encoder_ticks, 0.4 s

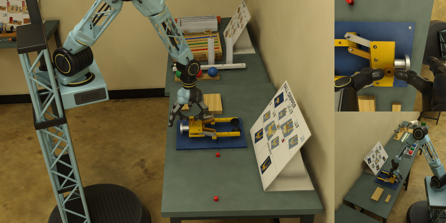R joints 51 40 29 125 -45 25 -143, 522 -234 89, 0 0 -100, -92 39 0, 20, tips 0 -25 159, 30 95 176, 0 19 161, -30 95 176. Torso joints 617. Camera -23 -1739 1113, 24 82 -52, 95 -32 -7
2632,2498,2374,3474,1538,2336,417,20,0,-25,159,30,95,176,0,19,161,-30,95,176,617

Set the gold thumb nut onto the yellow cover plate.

2626,2504,2367,3472,1532,2331,422,6,0,-8,149,30,95,176,0,-5,146,-30,95,176,617
